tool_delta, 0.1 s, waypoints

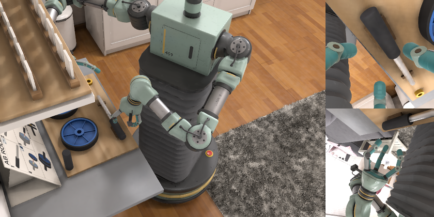R -244 1062 998, 62 64 -46, 59 1 81, 142, tips 0 -100 134, 86 50 135, -86 50 135. L -64 1176 925, -27 96 13, -85 -17 -50, 65, tips 0 41 147, 35 -21 147, -35 -20 147. Base. Camera 2026, 6 76 64, 100 -8 0

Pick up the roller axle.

R531500480498520424500t500500500i500500500m500500500 L500500501500500500501t500500500i500500500m500500500 B500500500
